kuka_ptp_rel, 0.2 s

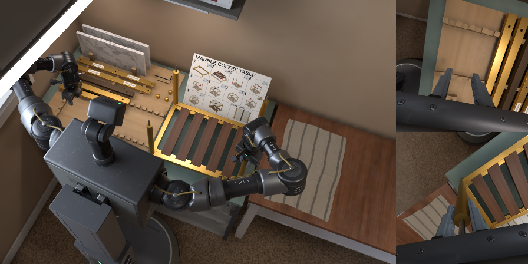R joints 110 59 -118 119 -76 4 163, 431 -402 313, 0 0 -100, 26 97 0, 25. L joints 87 64 -114 106 -72 -15 47, 412 500 189, -1 17 -99, 100 10 0, 38. Torso joints 867. Base. Camera -343 -457 1849, 46 17 -87, 44 -90 5

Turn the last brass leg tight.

R: PTP_REL {A1 -0.02, A2 0.00, A3 0.02, A4 -0.03, A5 0.00, A6 0.02, A7 -3.33}
R: GRIP(36.5)
